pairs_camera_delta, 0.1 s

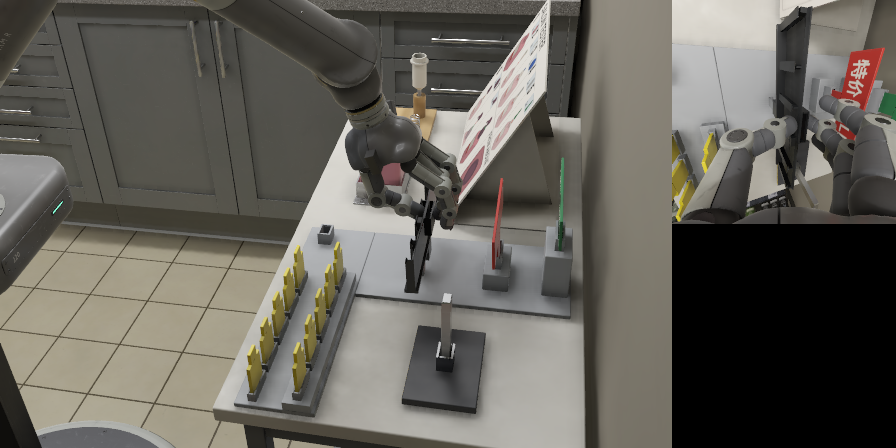R 120 -19 1265, 40 76 51, 89 -18 -42, 8, tips 0 5 168, 30 54 178, 0 37 180, -30 54 178. Base. Camera 835, -6 -82 -57

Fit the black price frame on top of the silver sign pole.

position x=-2 y=-23 z=-41 rotation rx=+0.1 ry=+0.0 rz=+0.1 grip=-8 thumb thumb_x=+0 thumb_y=+2 thumb_z=-1 index index_x=+0 index_y=+1 index_z=+0 middle middle_x=+0 middle_y=-8 middle_z=-2 ring ring_x=+0 ring_y=+0 ring_z=+0 | base forward=+0 left=+0 turn_left=+0.0
